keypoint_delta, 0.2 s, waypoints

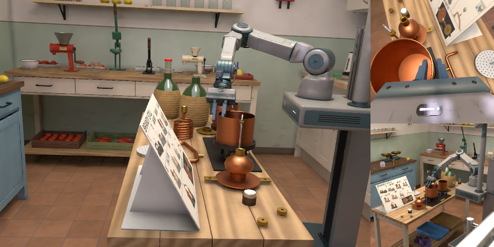R 139 307 1282, -12 78 -61, -98 2 21, 22. Base. Camera 1231, 1 25 97, 100 -5 0

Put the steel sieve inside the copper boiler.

R499482500502500500502501500 B500500500
